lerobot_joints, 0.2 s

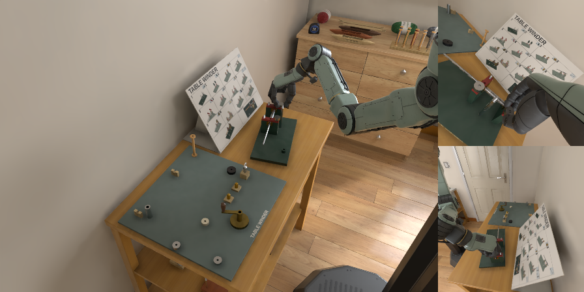R joints 60 39 69 34 -91 -62, 513 -502 112, 0 0 -100, 99 13 0, 16, tips 19 37 148, 31 70 150, 8 74 149, -13 48 78. Torso joints 673. Base. Camera 332 761 976, 26 -70 -66, -94 -34 -2
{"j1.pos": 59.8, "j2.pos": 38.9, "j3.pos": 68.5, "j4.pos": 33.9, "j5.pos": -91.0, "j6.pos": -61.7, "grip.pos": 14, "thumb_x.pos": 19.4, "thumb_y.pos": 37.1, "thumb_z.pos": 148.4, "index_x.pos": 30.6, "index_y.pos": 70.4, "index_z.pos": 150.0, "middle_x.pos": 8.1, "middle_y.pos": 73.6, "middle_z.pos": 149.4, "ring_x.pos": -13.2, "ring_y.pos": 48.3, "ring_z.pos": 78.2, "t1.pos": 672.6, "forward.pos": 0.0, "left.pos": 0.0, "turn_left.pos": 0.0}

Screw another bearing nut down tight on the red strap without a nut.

{"j1.pos": 59.9, "j2.pos": 39.0, "j3.pos": 68.5, "j4.pos": 34.0, "j5.pos": -90.9, "j6.pos": -61.8, "grip.pos": 0, "thumb_x.pos": 24.4, "thumb_y.pos": 74.5, "thumb_z.pos": 131.6, "index_x.pos": 27.8, "index_y.pos": 51.6, "index_z.pos": 142.0, "middle_x.pos": 7.0, "middle_y.pos": 56.2, "middle_z.pos": 141.0, "ring_x.pos": -13.2, "ring_y.pos": 48.3, "ring_z.pos": 74.4, "t1.pos": 672.7, "forward.pos": 0.0, "left.pos": 0.0, "turn_left.pos": 0.0}
